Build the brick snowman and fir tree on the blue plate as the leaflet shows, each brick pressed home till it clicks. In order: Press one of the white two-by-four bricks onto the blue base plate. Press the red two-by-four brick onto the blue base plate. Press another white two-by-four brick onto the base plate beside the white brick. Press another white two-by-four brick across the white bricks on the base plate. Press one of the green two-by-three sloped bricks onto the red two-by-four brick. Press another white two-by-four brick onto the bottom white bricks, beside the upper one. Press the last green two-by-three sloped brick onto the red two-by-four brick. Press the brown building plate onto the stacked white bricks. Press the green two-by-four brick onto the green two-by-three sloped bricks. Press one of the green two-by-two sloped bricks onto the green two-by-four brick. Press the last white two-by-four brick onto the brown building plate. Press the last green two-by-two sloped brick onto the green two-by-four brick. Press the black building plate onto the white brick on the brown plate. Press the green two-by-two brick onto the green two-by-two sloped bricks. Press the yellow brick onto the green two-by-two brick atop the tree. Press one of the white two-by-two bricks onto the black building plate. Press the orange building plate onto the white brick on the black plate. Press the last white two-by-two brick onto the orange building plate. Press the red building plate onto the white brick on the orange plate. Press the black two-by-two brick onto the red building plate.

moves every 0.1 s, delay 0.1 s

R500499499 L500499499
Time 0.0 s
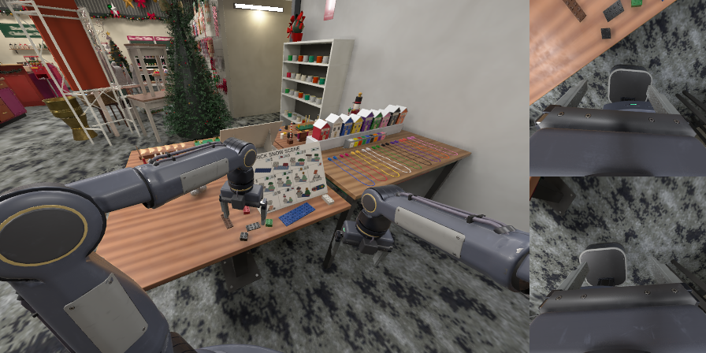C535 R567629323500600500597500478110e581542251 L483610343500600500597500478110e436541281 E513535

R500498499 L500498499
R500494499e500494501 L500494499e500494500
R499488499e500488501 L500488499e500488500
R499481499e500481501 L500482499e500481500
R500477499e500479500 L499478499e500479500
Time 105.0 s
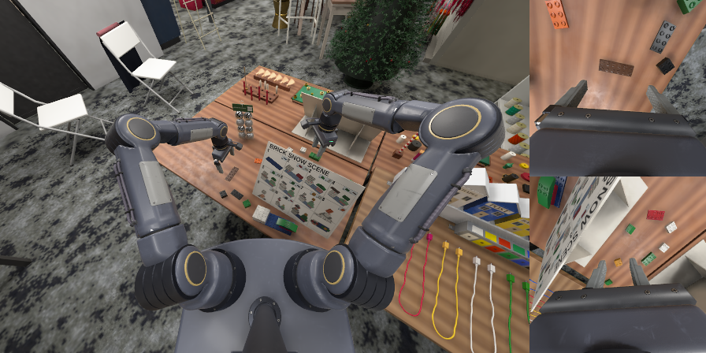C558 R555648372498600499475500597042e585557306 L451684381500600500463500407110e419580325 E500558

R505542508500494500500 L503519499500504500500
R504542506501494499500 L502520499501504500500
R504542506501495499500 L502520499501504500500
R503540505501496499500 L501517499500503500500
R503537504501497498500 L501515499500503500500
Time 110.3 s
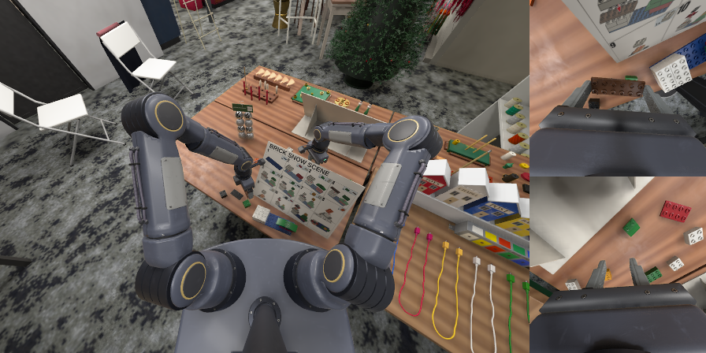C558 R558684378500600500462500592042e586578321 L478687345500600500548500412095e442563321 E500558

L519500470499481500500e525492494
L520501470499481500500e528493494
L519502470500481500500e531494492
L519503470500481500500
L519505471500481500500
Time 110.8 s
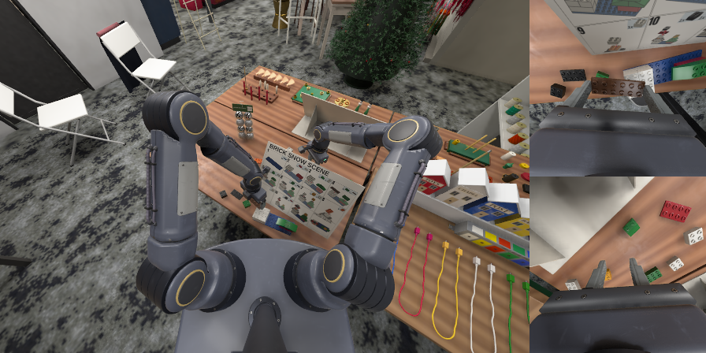C558 R558684378500600500462500592042e586578321 L488687330500600500574500433095e457558317 E500558

L516507476500481500500
L512509481500482500500
R499499499 L507509488500486499500
L503507494500491499500
L500505497500495500500
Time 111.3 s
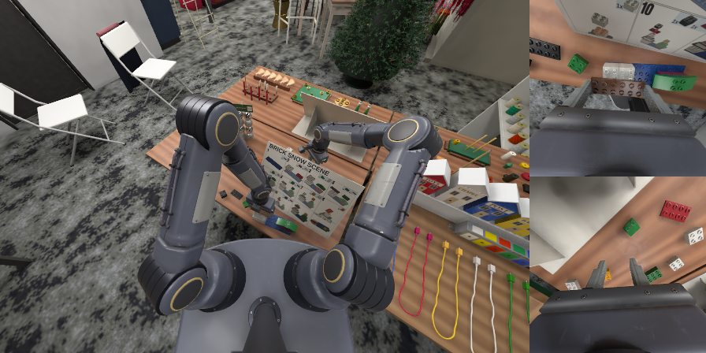C558 R558684378500600500462500592042e585578321 L495691321500600500591500458095e473557312 E500558

hold
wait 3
L499500499
L498500499
hold
hold
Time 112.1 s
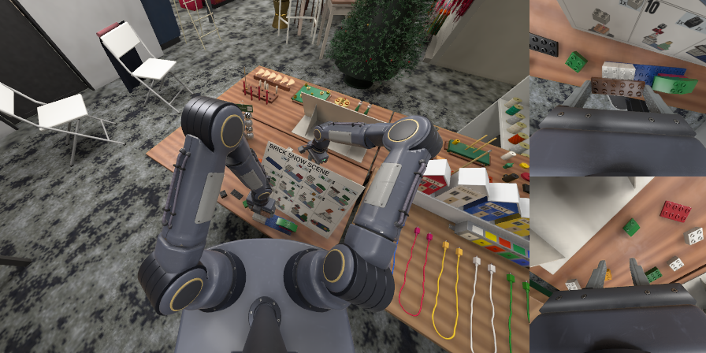C558 R558683378500600500462500592042e586578321 L495692320500600500592500460095e475558312 E500558

hold
L499504499
L500508499
L500508500
L500505500
L499505499
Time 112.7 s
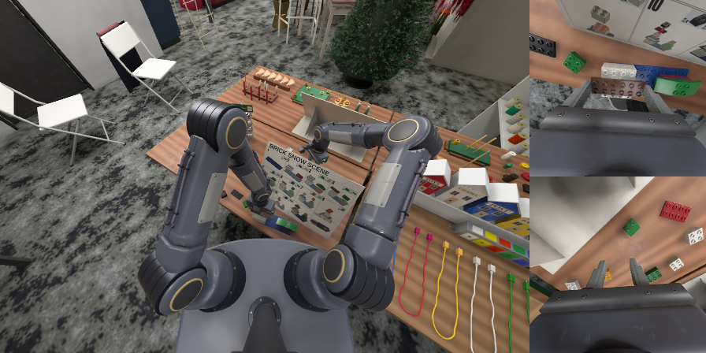C558 R558683378500600500462500592042e586578321 L495695320500600500592500460095e477560313 E500558

L499506499
L499506499
L499509499
L499511499
L499511499
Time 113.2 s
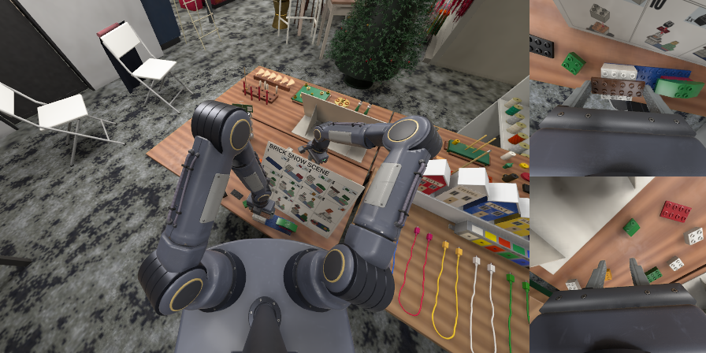C558 R558684378500600500462500592042e586578322 L495697321500600500592500460095e478562314 E500558

L499512499
hold
hold
L499506499
L499501499500500500512
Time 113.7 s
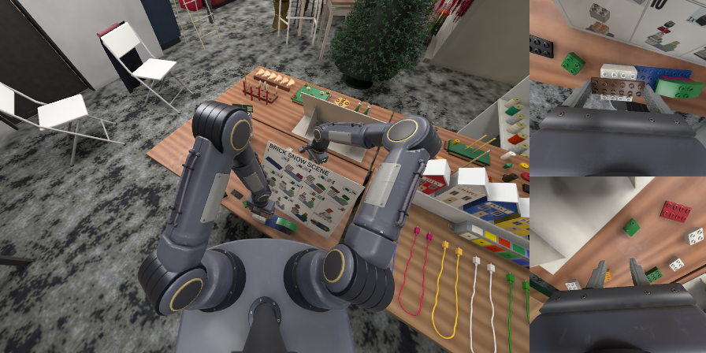C558 R558684379500600500462500592042e586578322 L495697321500600500592500460095e478562314 E500558

L499500499
hold
hold
hold
hold
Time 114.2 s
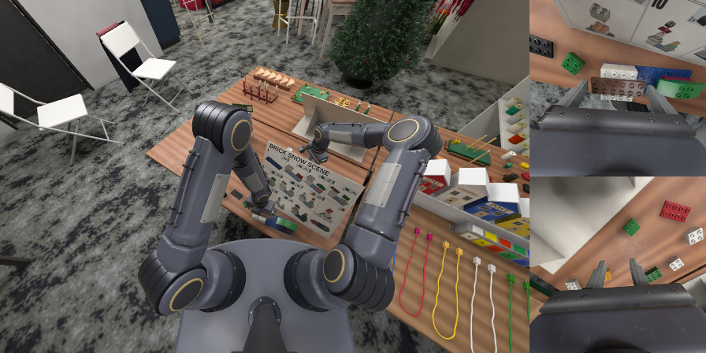C558 R558683378500600500462500592042e586578321 L495697321500600500592500460107e478562314 E500558

hold
hold
R500495501500497499536 L499493499
R502490503501493498500 L498485499
R504487510501491498500 L493476501500501500500
R507488516501490498500 L484470503500503500500
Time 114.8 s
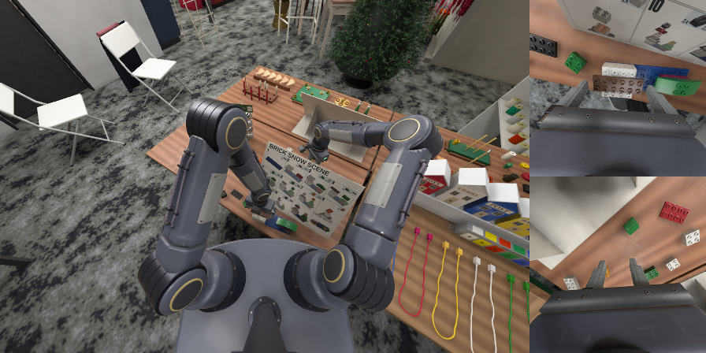C558 R559681379501600501456500590042e585577321 L494693321500600500592500460107e477560312 E500558

R510493523501490498500 L470470507500504500500
R512497528502490498500 L457473510500504499500
R513502529502490498500 L449481512500504500500
R513505529502490497500 L445486513500504500500
R513509528502490497500 L445491513500504500500
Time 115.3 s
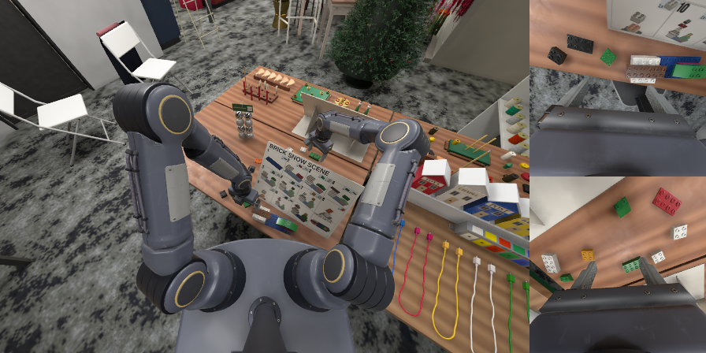C558 R565679393504600503441500581078e584583324 L476680325500600500589500454107e454549309 E500558

R512512527502490498500 L445494513500504500500
R512515525502490498500 L445497513500504501500
R511519523502490498500 L444498514500504501500
R509522520502490498500 L446501513500504500500
R508525517502490498500 L446504513500505500500
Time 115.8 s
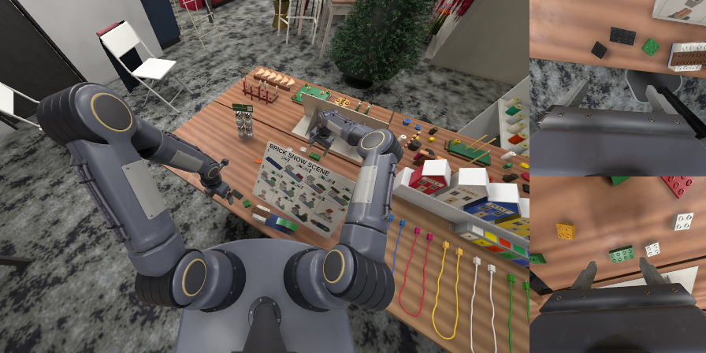C558 R571687406507600507427500569078e580596330 L448678332500600500585500448107e429549305 E500558

R505524512503490498500 L453508511500505500500
R503521507503490499500 L462510509500504500500
R502515502502492499500 L477511505501503501500
R501509500501495499500 L488510503501502501500
R500504499 L497506501
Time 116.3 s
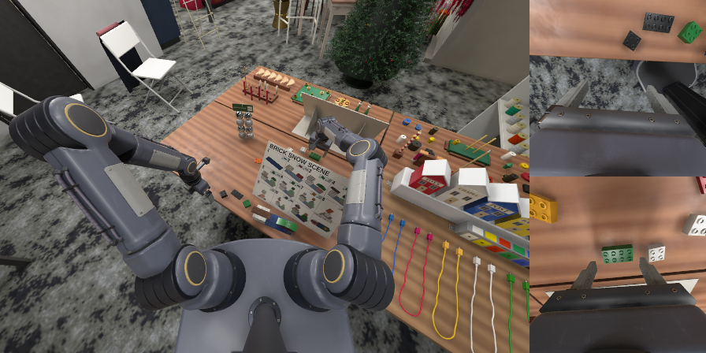C558 R573698411508599511417500556078e578608333 L429683337500600500581500442107e415554303 E500558

R500501499501499500500
R500499499 L500499499500500500500
hold
hold
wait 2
L501500499
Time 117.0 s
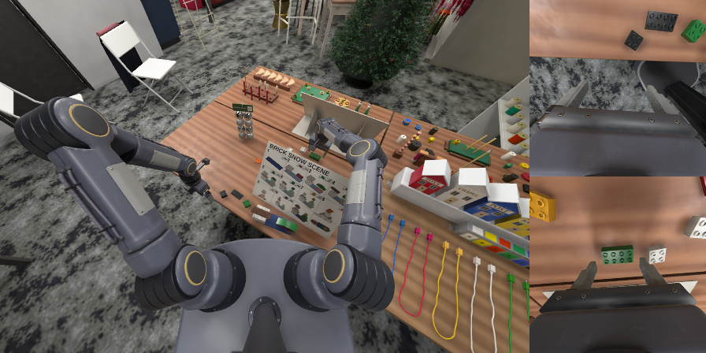C558 R573699411508599512416500555078e578608332 L428684337500600500581500441107e414555304 E500558

hold
hold
hold
R500508499
R500516499500501500500
R500519499
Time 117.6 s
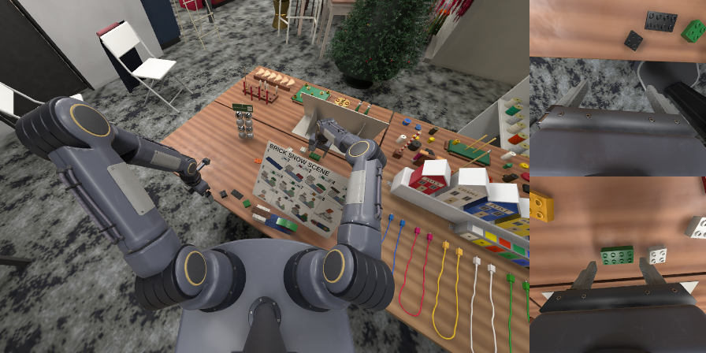C558 R573701411508599512416500555078e577609333 L428684337500600500581500441107e414555304 E500558

R500514499500501500460
R499509498500500500460
R500504499500500500460
R500501499500500500460
R500500499500500500490
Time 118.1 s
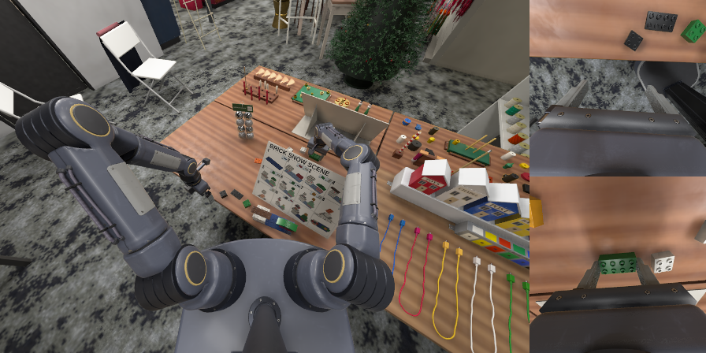C558 R573706411508599512417500556062e576615333 L428684337500600500581500441107e414555304 E500558

R500500498500500500490
R500500498500500500490
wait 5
R500494499
R499487498
R497476493
R494468485e516466493
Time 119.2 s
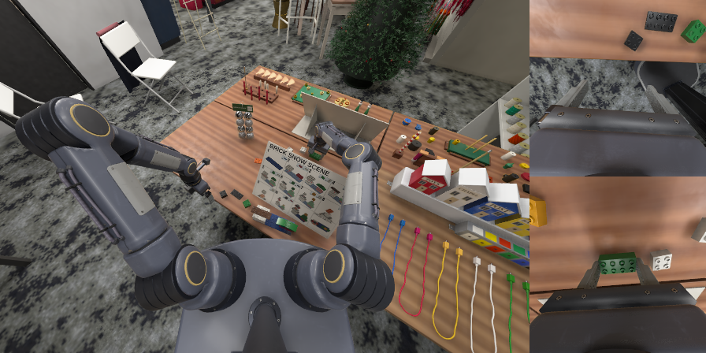C558 R573703410508599511417500556062e576613333 L428684337500600500581500441107e414555304 E500558

R491459479 Le496502500
R488453475500499500500
R487450472 L500499499
R486451470
R486452470500499500500
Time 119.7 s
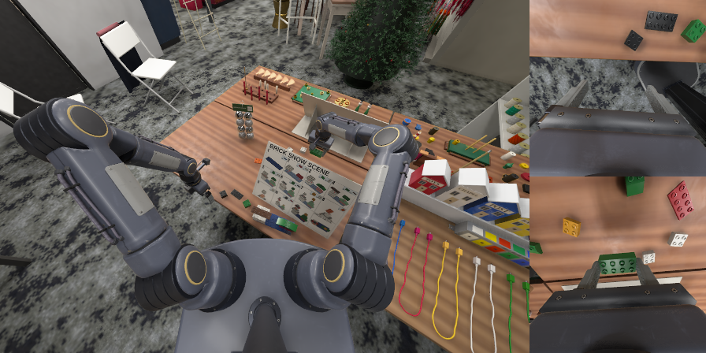C558 R568682399508599512417500555062e584589327 L428684337500600500581500441107e413556304 E500558

R485452469
R484453468500499500500
R483454467500498500500
R484454467500498500500
R483454466501498500500
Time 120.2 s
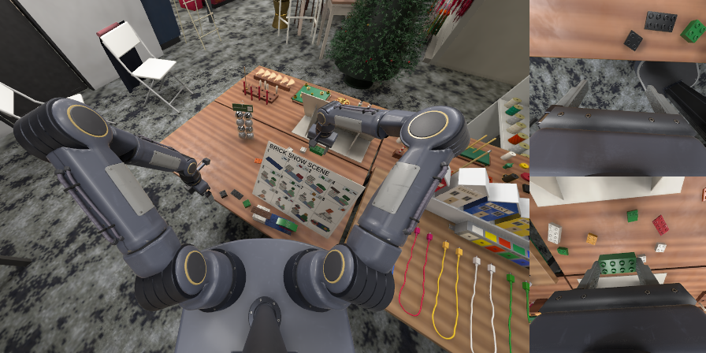C558 R560658383508599513415500553062e586566314 L429684337500600500581500441107e413556304 E500558

R483454466501498499500
R483458467501498499500
R483462468501498499500
R484468467501498500500e499480472
R483476467500497500500
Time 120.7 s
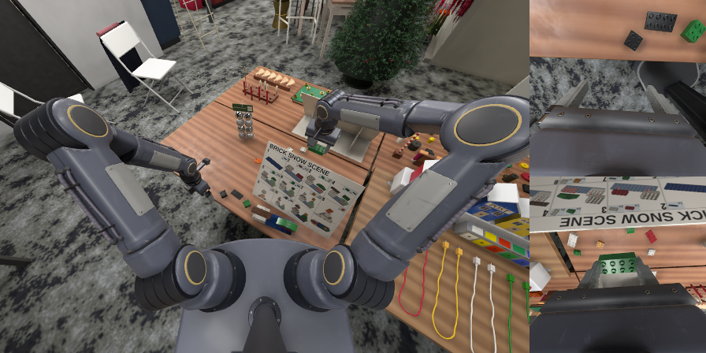C558 R552637367509598516414500550062e585549297 L429684338500600500581500441107e413556304 E500558

R484484466500497500500
R483495465500497500500
R484505465500497500500
R485515467499497500500
R486520469
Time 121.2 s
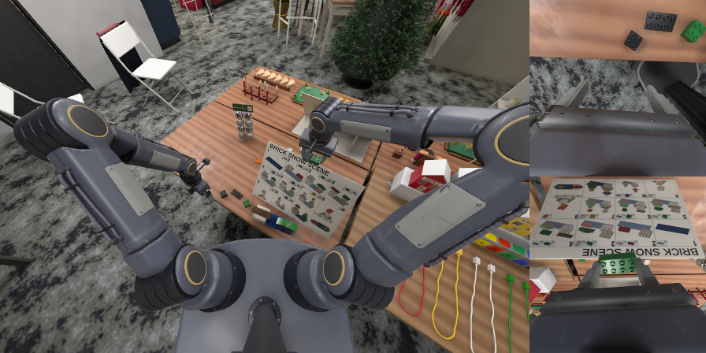C558 R543634349509598517411500546062e584542286 L429684338500600500581500441107e413556305 E500558

R487525472498498501500
R487528473
R488533472499498501500
R488535472499498501500
R488540470
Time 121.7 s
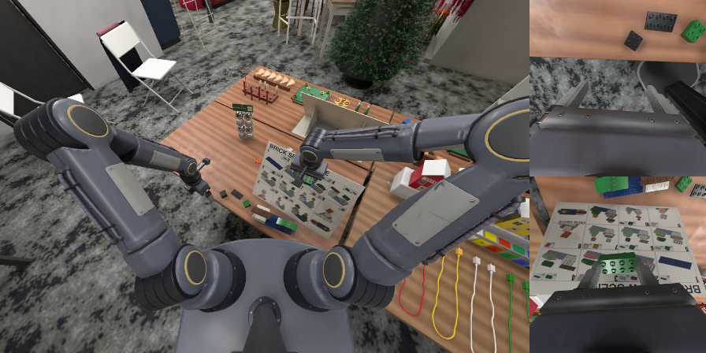C558 R537649335507599515410500543062e582542288 L429684338500600500581500441107e414556305 E500558

R488541470499499501500
R487544469499498501500
R487546469e479522542
R486547469499499500500
R486546470
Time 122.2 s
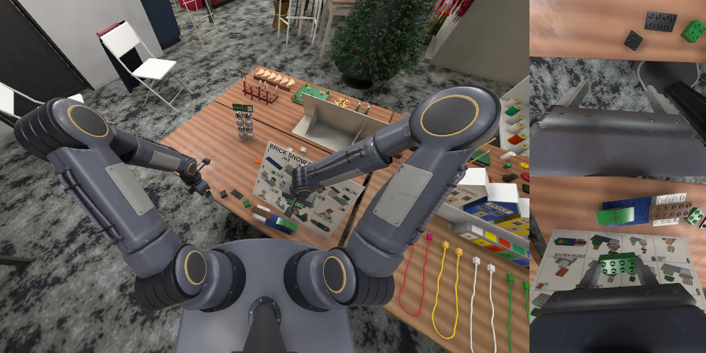C558 R530671320506599514408500540062e574549304 L429684338500600500581500441107e414556305 E500558

R488541473
R490534477
R493524484
R496515490500500501500
R498508495
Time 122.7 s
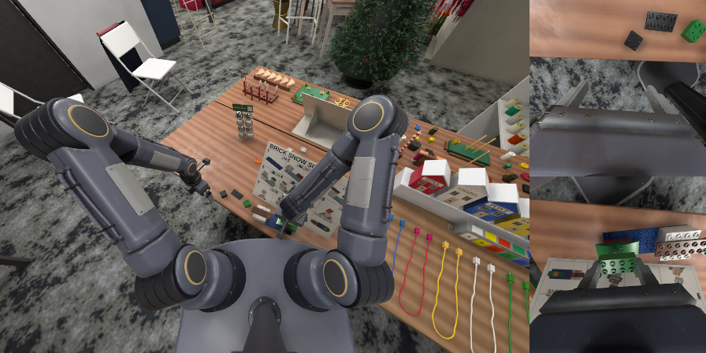C558 R525689309506599513408500540062e560566323 L429684338500600500581500441107e414556305 E500558

R500503498
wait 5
R501500499
hold
hold
hold
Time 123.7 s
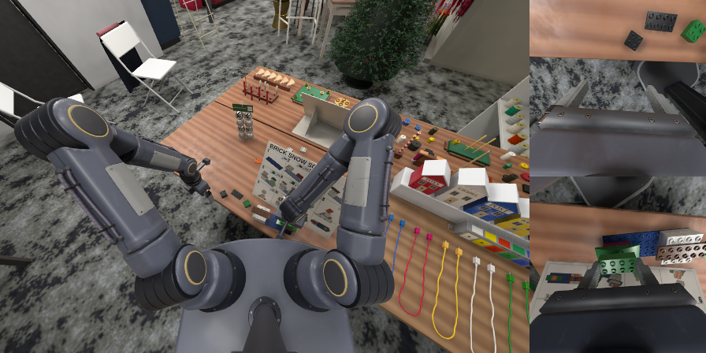C558 R525691308505599513408500540062e560569325 L429684338500600500581500441107e414556305 E500558

R501504500
R501508501
R501509500
R500506500
R500505499
R500505499
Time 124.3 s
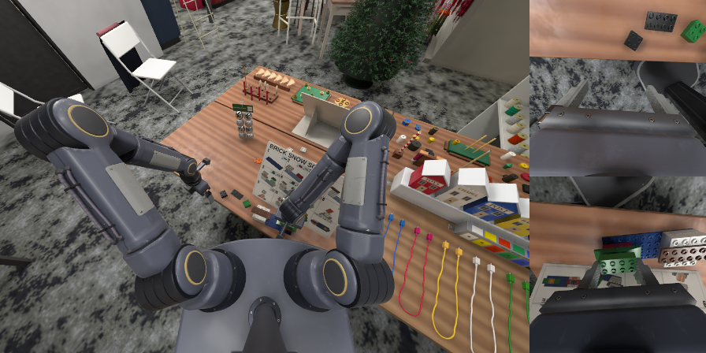C558 R525694308505599513408500540062e559573327 L429684338500600500581500441107e414556305 E500558

R500505499
R501506499
R501506499
R501507499
hold
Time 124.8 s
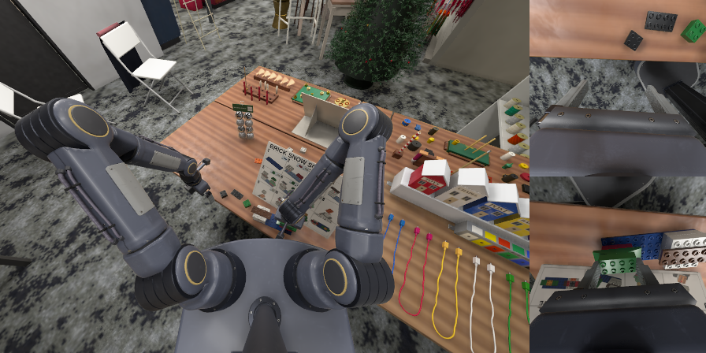C558 R525696309506599513408500540062e559574328 L429684338500600500581500441107e414556305 E500558

hold
R501504499
R501501499500500500512
R500500499
hold
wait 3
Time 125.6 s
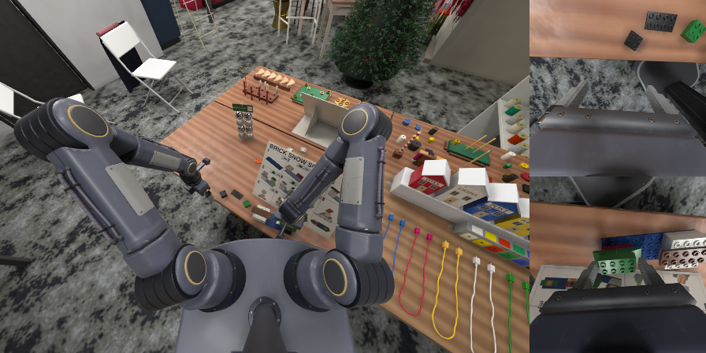C558 R525695308506599513408500540074e559574328 L429684338500600500581500441107e414556305 E500558

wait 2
R501489499
R501478499500500500472
R501468499500501500500
R501462500499503500500e513459468
R503453503499504501500e522453457
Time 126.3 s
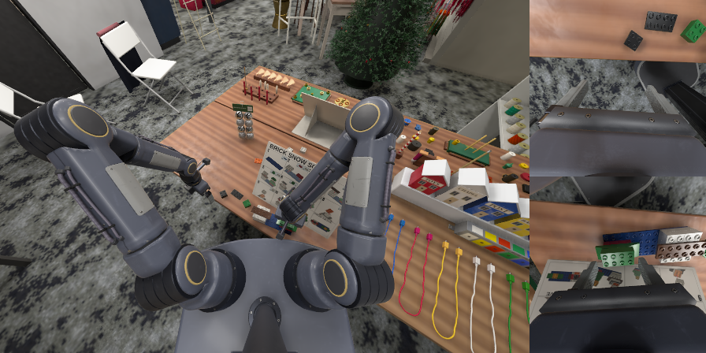C558 R525688308506599513408500540074e560565323 L429684338500600500581500441107e414556305 E500558

R505447506499504501500e529453447
R508445509499504501500e533460443
R511446512498504500500e534470443
R515447517498504500500
R519452520498504501500
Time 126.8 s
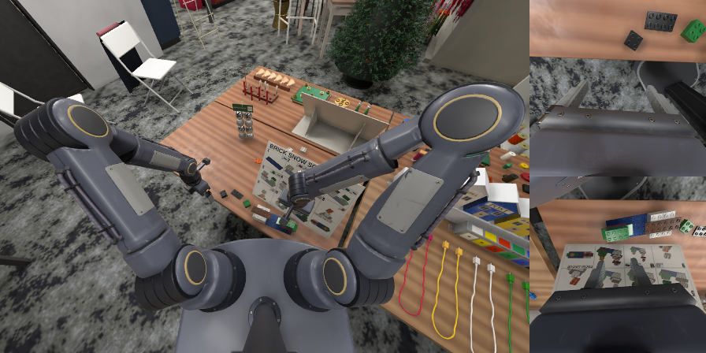C558 R528661313505599511411500547046e575544296 L429684338500600500581500441107e414556305 E500558

R524456525499504501500
R528460528499504500500
R534466532499504500500
R538472534499504500500
R542480534499505501500
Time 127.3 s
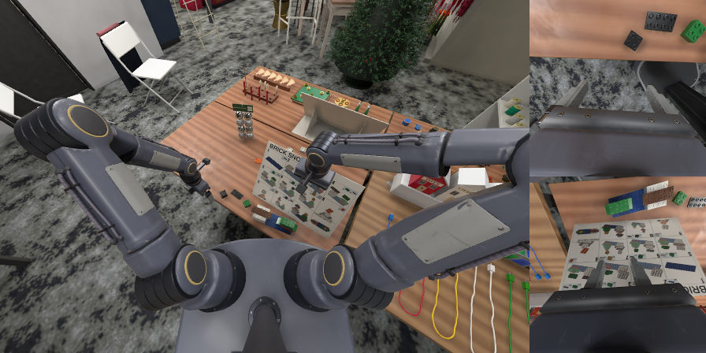C558 R540639326505600509415500552046e583537275 L429684338500600500581500441107e413556305 E500558

R543487533499504501500
R546494533499504500500
R547499533499504500500
R548506531499504500500
R549511529499504500500
